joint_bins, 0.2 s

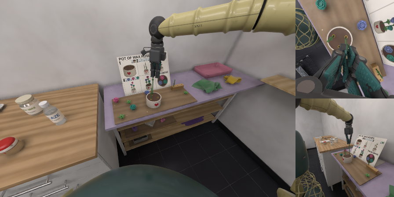R joints 128 15 69 95 127 80 -13, 672 110 234, -1 0 -100, 99 -14 -1, 5. Torso joints 522. Camera 131 20 527, 72 18 -67, 25 -97 0

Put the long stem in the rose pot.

127 129 128 130 127 124 129 0 128
